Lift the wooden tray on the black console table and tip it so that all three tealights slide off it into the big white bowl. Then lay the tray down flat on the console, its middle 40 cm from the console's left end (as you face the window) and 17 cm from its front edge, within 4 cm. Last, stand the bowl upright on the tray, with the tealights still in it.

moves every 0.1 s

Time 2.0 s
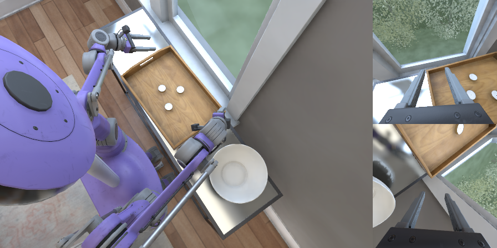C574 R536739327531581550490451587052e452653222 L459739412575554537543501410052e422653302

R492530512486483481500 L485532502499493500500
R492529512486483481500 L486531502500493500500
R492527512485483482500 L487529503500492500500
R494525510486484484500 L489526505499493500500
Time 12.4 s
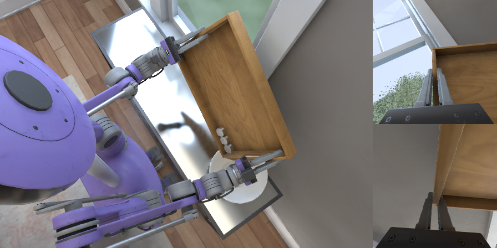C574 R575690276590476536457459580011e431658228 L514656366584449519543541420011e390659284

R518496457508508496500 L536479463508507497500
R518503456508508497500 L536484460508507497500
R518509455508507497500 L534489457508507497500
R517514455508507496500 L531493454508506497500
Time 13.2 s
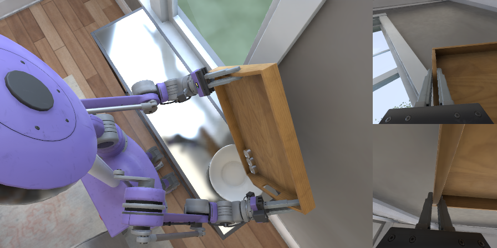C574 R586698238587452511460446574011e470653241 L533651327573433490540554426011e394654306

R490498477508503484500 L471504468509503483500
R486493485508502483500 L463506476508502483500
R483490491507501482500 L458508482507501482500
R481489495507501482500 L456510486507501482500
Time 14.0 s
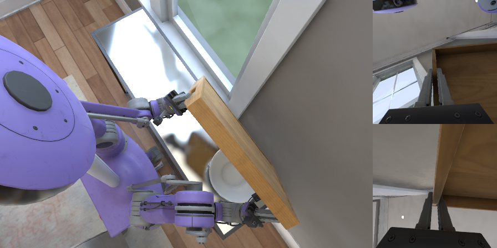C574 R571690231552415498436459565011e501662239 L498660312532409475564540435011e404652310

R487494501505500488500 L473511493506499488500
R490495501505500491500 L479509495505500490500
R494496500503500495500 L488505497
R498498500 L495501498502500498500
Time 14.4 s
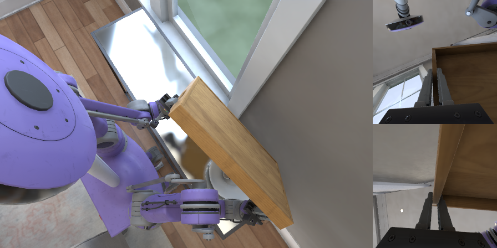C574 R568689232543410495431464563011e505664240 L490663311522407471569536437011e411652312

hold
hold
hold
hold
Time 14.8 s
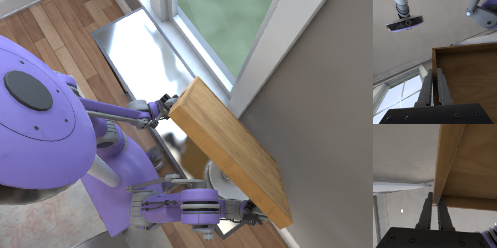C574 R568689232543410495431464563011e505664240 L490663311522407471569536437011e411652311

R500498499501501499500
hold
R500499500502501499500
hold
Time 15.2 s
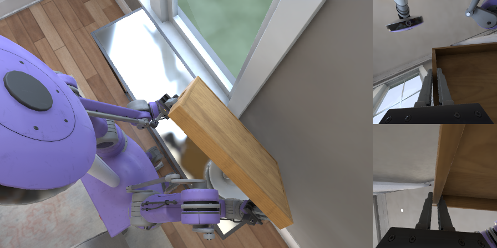C574 R568689232542410494431464563011e505665240 L490663311522407470569536437011e411652312

hold
hold
R504496508501501501500 L507490509500500502500
R509493519501501504500 L515482520500500505500
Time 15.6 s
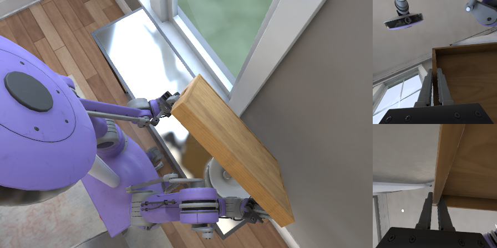C574 R569688234544411494432462563011e504664241 L493661313524408470568538437011e409652311

R513491531500500507500 L520475531498499508500
R514492539498499511500 L523471539497498511500
R512494543496498513500 L521472543495497514500
R510496545494496515500 L517477544493495516500
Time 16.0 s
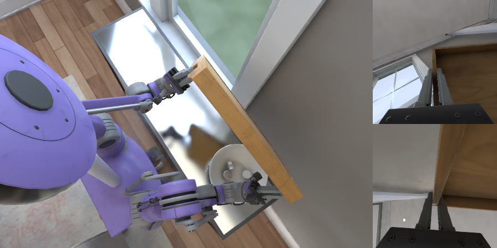C574 R575686252560420500438454564011e492658245 L502650331542412477562546436011e401653304

R506499544492495516500 L512484543491494516500
R503502541491494515500 L508491541490494515500
R500505540490494514500 L504498540489494514500
R498507539489494514500 L500504540488494514500
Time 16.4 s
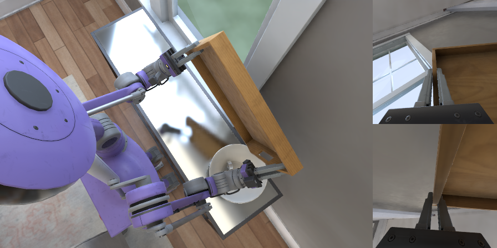C574 R576687268574435515443451566011e474653242 L506647347560421492557550434011e394656293

R495509537488494513500 L496511539488493513500
R493510535487494512500 L493516539487493512500
R492512535487494512500 L490520538487494512500
R490513534487494511500 L488524538486494511500
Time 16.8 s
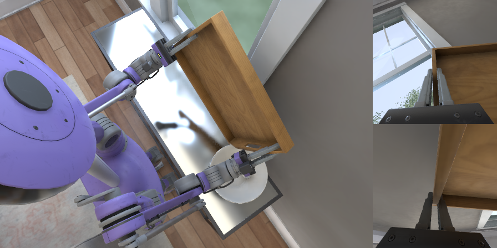C574 R573693286583458536446454571011e458652235 L502655366576437516553546429011e393658283

R489515532486494511500 L486529536486494511500
R488516531485494510500 L484533535485494510500
R488517529485494510500 L482536532485494510500
R488518526485495510500 L482538529485494510500
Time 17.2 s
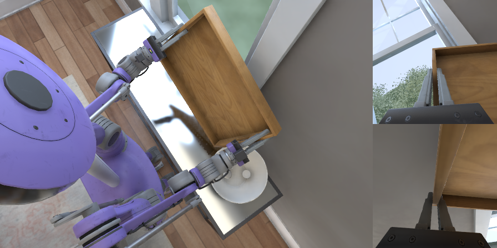C574 R568701300584482551447463576011e446654227 L495670381582455536553537424011e397660276

R488520522485495510500 L483540525485495510500
R489521518485496510500 L485541522484495510500
R491521514485497510500 L488542518484496510500
R493522510485497510500 L490542514484496510500
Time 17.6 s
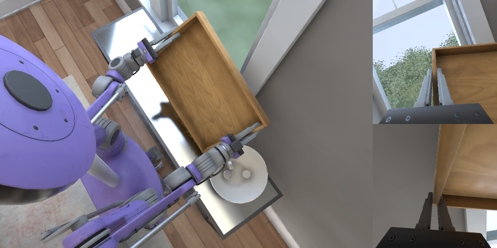C574 R563711307581508557446473580011e440656220 L489689391584478549554526420011e402661272

R495524505485498511500 L494542509485497511500
R496525501485498511500 L496541506485498511500
R496526497485499512500 L498540502485498512500
R497526494485500513500 L500540499485499513500
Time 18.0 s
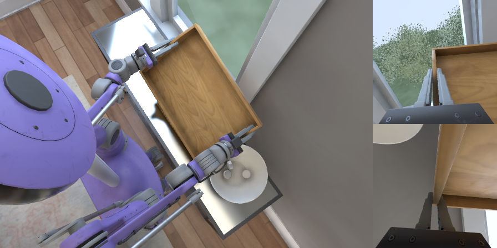C574 R561722308576535555447483583011e439657219 L487708393584506554553517417011e403661271

R498527490485500513500 L502540497485500513500
R498529488486501513500 L504539495486500513500
R495531490486501514500 L502539497486501513500
R490533494486502515500 L498539501486501514500
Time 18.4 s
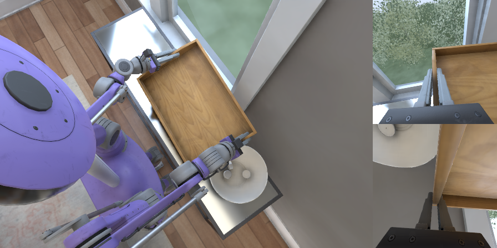C574 R559736304567559545450491586011e441656221 L488726392580534550550509414011e403660275

R483535504487502514500 L490540511487501513500
R476535515489501513500 L482540521489501512500
R472531527491501510500 L475535530491500509500
R471526536494500507500 L470529536494499507500
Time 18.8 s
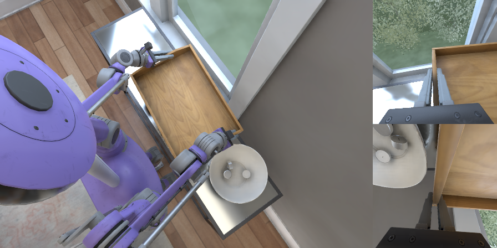C574 R549750312557575534452496588011e453653224 L480742402574552543548504412011e414654291

R471522540496499505500 L468524539496499505500
R471519542497499504500 L467522540496499504500
R471518543497499503500 L467520541497498503500
R472517544498499502500 L467519541
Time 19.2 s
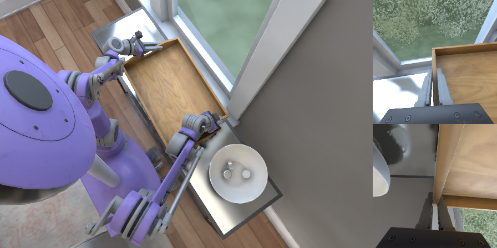C574 R536759331553578532451498587011e466652235 L466752420571556542550502413011e421653316

R472516544499499501500 L467518541498498501500
R472516544499499501500 L466518540
R473517545499499501500 L467519540499498501500
R474518545499499500500 L468519541499498500500
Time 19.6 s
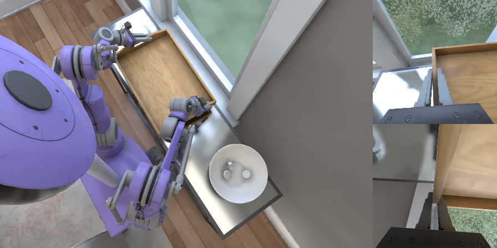C574 R524767351553578533448499586011e473655253 L452761438571556543552501414011e420658340

R474519545500499500500 L468520541499498500500
R476519543500499500500 L469521538499498500500
R480519535500499500500 L474521531
R486518525 L481518522499499501500
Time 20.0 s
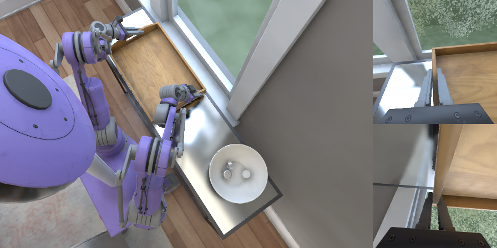C574 R514775369554577534447500585011e474662272 L440771454571555545554500416011e414668358

R492515514500500501500 L489514512499499501500
R497510505 L495510504
R500505501
L499500500
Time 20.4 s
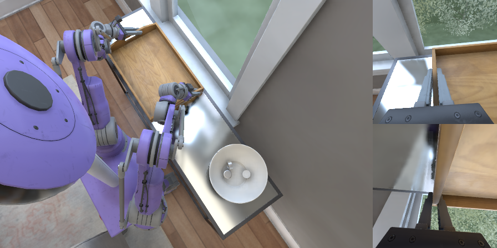C574 R513779371552578534446500584011e475665278 L438775456569556545554500416011e412671363

R501500500501501499500
hold
R500499500
hold
hold
hold
R500499500
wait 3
R500499500501501500540 L500499500501500499540
R500500500500500500540 L501500500501500499540
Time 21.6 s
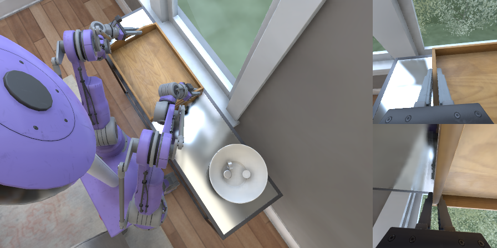C574 R513779371552578534446500584011e475665278 L438775457569556545554500416011e412671363

R501501500500500500540 L501500500501500499540
R501501500500500500528 L500499500501500499540
L500499500501500499526
hold
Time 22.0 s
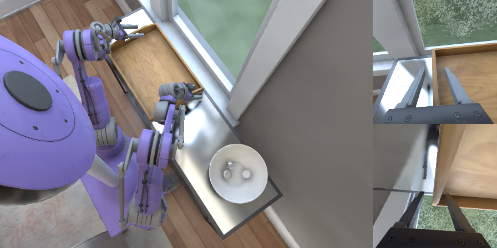C574 R513779371552578534446500584056e475665278 L438774457570555546554500416055e412672363

hold
hold
R500499499 L500499500
R496491496 L498494499
R490478492501501501500 L497485498
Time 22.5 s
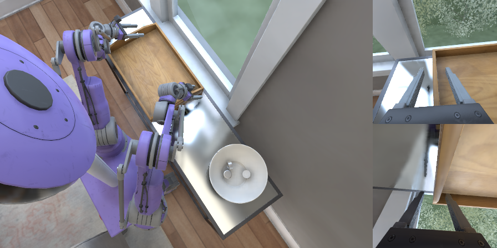C574 R512777370552578534446500584056e474664276 L437772456570555546554500416055e412671363

R486470480505501504500 L495475497
R486468465510501509500 L492469496
R492475453512501515500 L490466498500500500500
R498486446513501519500 L489465501
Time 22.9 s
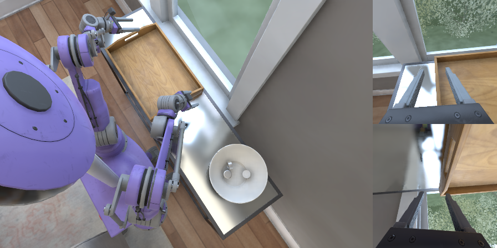C574 R507765354539581545449478583056e472655252 L434759455570555545554500416055e412665354

R501494443511502519500 L487468507
R503497442507504519500 L484472513
R504499442503505518500 L483478516
R504499441500507516500 L484485517
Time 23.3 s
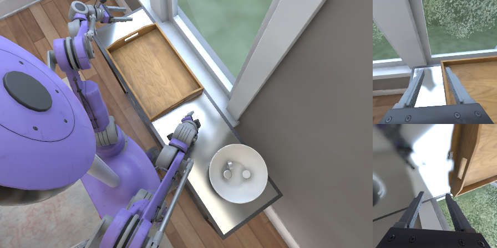C574 R508763327519584551464458583056e462653225 L427747461570555545554500416055e411663350

R503500440497508515500 L488490515
R503502439496508516500 L491494511
R504503439495507518500 L495497506
R505503439495506520500 L499499503
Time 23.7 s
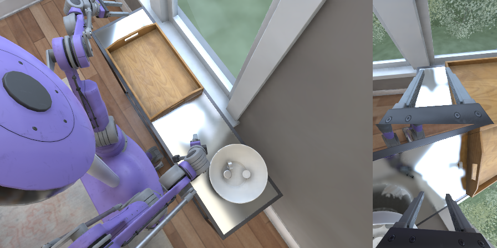C574 R509764300501589545485456588056e442656216 L423745465570555545554500416055e409664352

R508501441496505519500
R513498442497505516500
R518496443499506512500
R523494445502508507500
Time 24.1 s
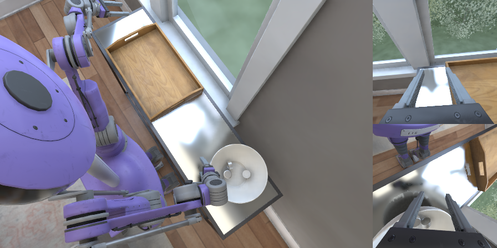C574 R515762275487588546503454589056e437655234 L424745465570555545554500416055e409664352

R527492447504509503500
R529490448506509500500
R532490448507510496500
R534490448507512494500
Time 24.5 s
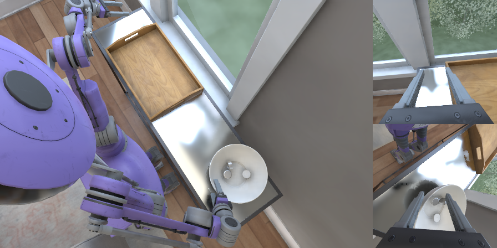C574 R528758252497582557514443581056e448654246 L424745465570555545554500416055e409664352

R532492453506512493500
R529494460505511492500
R525498469504509493500
R521502479502508495500
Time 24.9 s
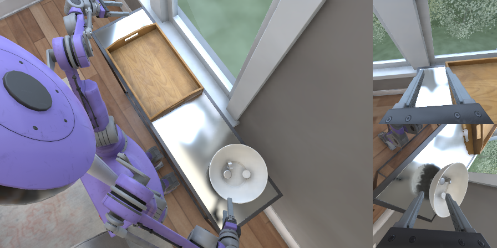C574 R540755236516576563520435573056e461653246 L424745465570555546554500416055e409664352

R514503489501506498500
R506502496
hold
hold
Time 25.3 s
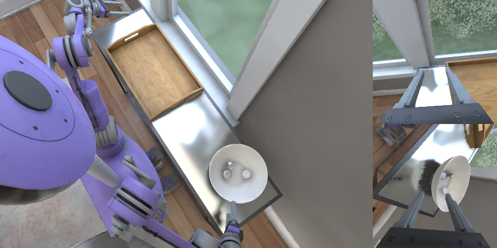C574 R542756235519575563522434572056e465653244 L424745465570555546554500416055e409664352

R500502501
R502509508
R505518515
R507527522
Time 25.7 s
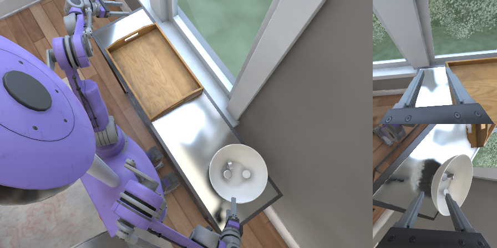C574 R544762239519576563522435572056e467653242 L424745465570555546554500416055e409664352

R508532526 L500500500
R508529524
R506523520
R504517515
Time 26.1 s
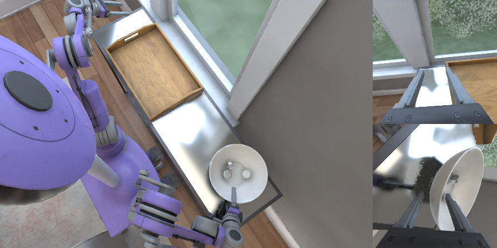C574 R547774249519576563522435572056e479654237 L424745465570555546554500416055e409664352

R503512510
R501506504
R500501501
R500500500
hold
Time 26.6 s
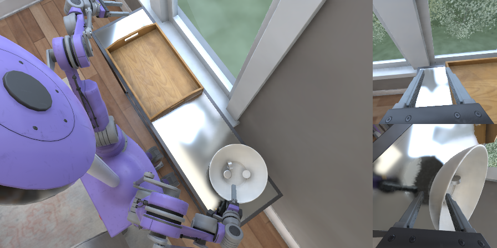C574 R548776251519576563522435572056e483655236 L424745465570555546554500416055e409664352

R500500500500500500460
R500500500500500500460
R500500500500500500460
R500500500500500500463
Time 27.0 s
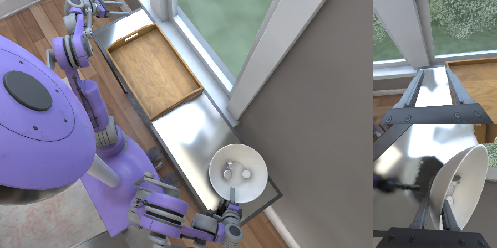C574 R547776251519576562522435573021e483655236 L424745465570555546554500416055e409664352

hold
hold
hold
hold
hold
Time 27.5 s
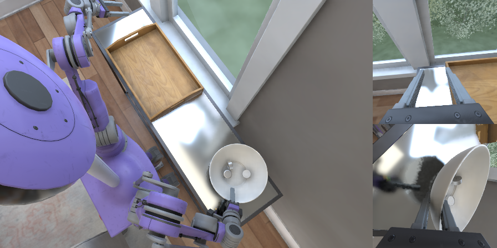C574 R548776251518577561522436574020e482655237 L424745465570555546554500416055e409664352

R499489502
R498479504503499499500
R495474508504497499500
R494474509503497499500
